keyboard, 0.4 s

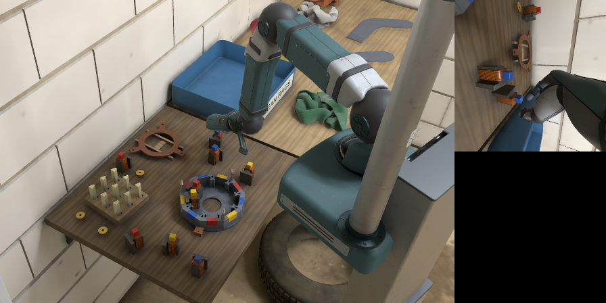R 36 1117 1303, 17 73 66, -97 -1 25, 14, tips 15 27 124, 15 67 125, 7 43 75. Base. Camera 1214, 3 68 73, 100 -5 0

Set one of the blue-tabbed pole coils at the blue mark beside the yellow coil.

> a3 w2 k1 e1
